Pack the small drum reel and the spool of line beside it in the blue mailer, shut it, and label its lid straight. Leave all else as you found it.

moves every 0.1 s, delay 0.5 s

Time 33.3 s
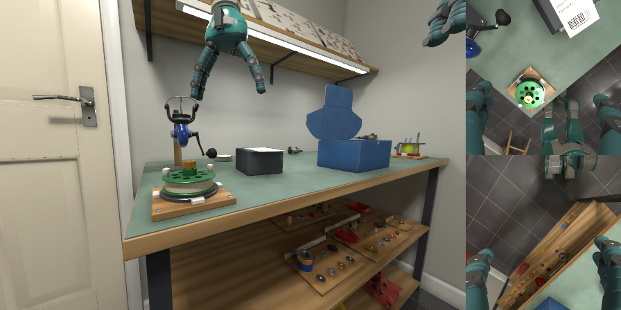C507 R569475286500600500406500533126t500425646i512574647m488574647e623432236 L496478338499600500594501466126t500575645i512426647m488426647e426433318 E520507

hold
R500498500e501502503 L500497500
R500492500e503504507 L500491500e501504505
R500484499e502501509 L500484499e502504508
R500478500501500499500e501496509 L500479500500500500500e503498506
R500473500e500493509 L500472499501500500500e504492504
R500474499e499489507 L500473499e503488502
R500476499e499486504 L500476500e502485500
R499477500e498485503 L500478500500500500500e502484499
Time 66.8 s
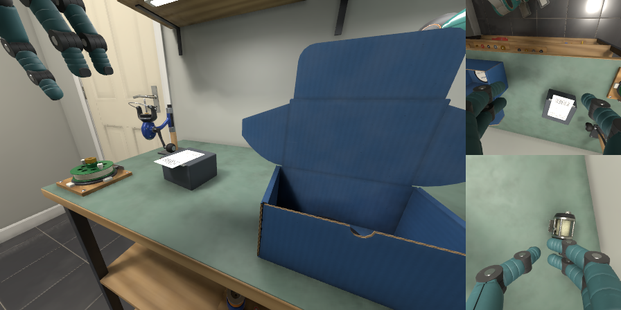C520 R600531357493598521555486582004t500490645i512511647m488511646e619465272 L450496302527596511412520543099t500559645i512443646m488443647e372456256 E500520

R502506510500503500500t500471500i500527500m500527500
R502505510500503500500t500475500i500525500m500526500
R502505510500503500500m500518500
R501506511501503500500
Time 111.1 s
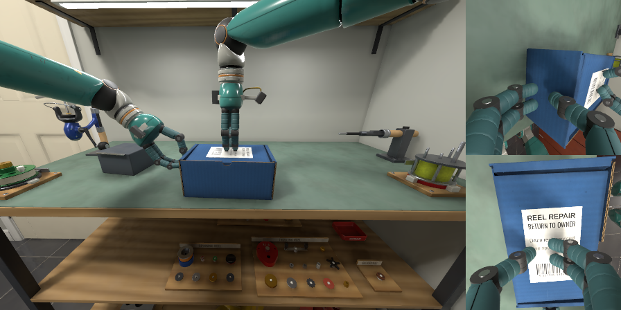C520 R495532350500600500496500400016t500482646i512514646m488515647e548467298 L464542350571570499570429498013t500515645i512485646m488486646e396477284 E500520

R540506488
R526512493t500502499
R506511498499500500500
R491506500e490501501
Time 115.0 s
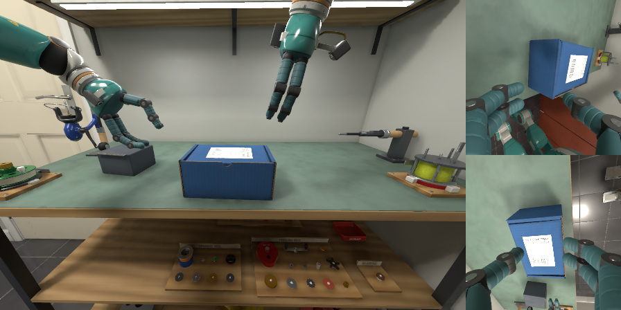C520 R522508336480596519486516402050t500466646i512533647m488533647e598454286 L447523344571571499571429499050t500534645i512467646m488467646e385466275 E500520

hold
hold
hold
hold
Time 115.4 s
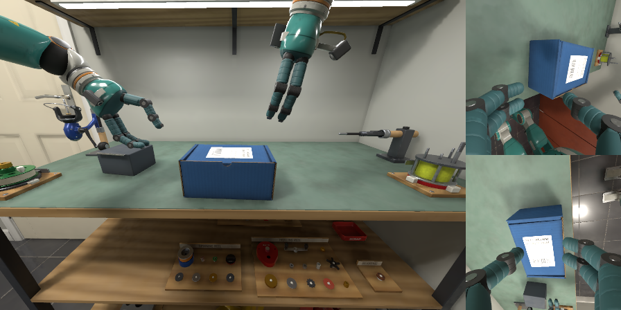C520 R522508336480596518486516402050t500466646i512533647m488533647e598454287 L447523344571570499570429499050t500534645i512467646m488467646e385466275 E500520

hold
hold
hold
hold
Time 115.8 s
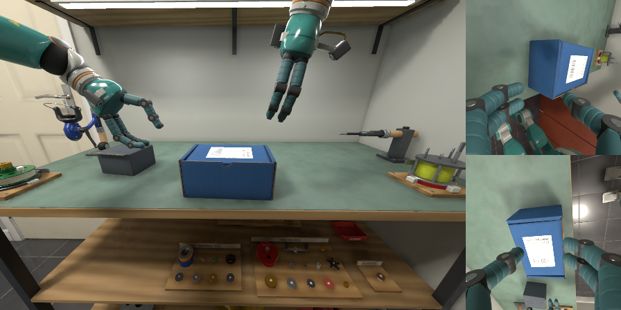C520 R522508336480596518486516402050t500466646i512533647m488533647e598454287 L447523344571570499570429499050t500534645i512467646m488467646e385466275 E500520

hold
hold
hold
hold
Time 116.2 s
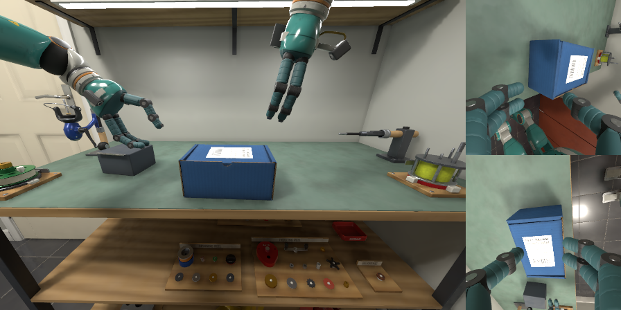C520 R522508336480596518486516402050t500466646i512533647m488533647e598454287 L447523344571570499570429499050t500534645i512467646m488467646e385466275 E500520

done
